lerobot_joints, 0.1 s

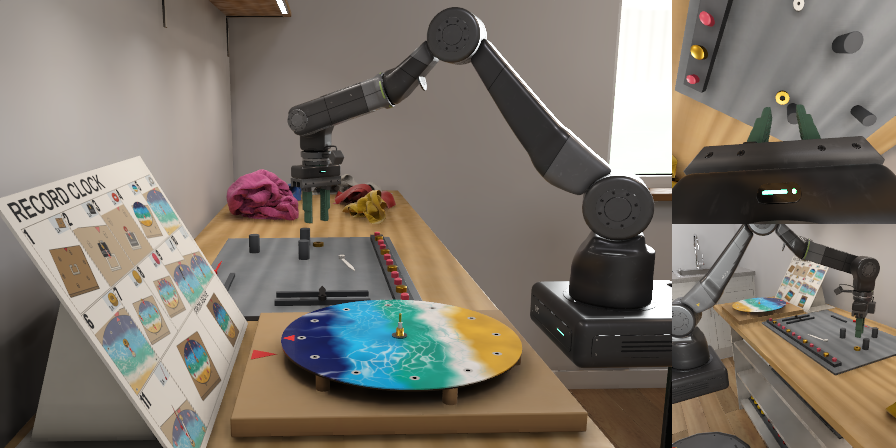R joints 23 51 57 0 72 -150, 617 -306 79, 0 0 -100, 80 60 0, 35. Torso joints 413. Base. Camera 607 1142 344, -2 -98 -19, -100 3 0
{"j1.pos": 22.9, "j2.pos": 51.1, "j3.pos": 57.0, "j4.pos": 0.1, "j5.pos": 71.8, "j6.pos": -150.1, "grip.pos": 32, "t1.pos": 413.2, "forward.pos": 0.0, "left.pos": 0.0, "turn_left.pos": 0.0}

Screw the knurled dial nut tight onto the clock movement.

{"j1.pos": 23.0, "j2.pos": 51.9, "j3.pos": 58.7, "j4.pos": 0.1, "j5.pos": 69.4, "j6.pos": -150.2, "grip.pos": 32, "t1.pos": 413.2, "forward.pos": 0.1, "left.pos": -0.1, "turn_left.pos": 0.0}
